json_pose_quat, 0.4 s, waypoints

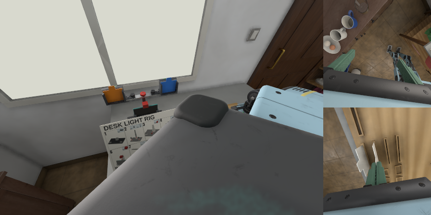R 20 -656 919, 0 0 -100, 84 -55 0, 1. L 347 478 1215, 0 0 -100, 0 -100 0, 110. Base. Head -49 43. Camera 77 -63 1441, 48 -55 -68, -75 -66 0
{"right": {"position": [0.020, -0.656, 0.919], "rotation": [0.001, -0.880, -0.476, -0.003], "gripper": 0.001}, "left": {"position": [0.347, 0.478, 1.215], "rotation": [0.001, -1.000, -0.001, -0.001], "gripper": 0.110}, "base": [0.000, 0.000, 0.000], "head": [-0.850, 0.751]}

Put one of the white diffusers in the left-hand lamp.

{"right": {"position": [0.148, -0.631, 1.000], "rotation": [0.001, -0.879, -0.476, -0.003], "gripper": 0.000}, "left": {"position": [0.347, 0.479, 1.215]}, "head": [-0.849, 0.751]}
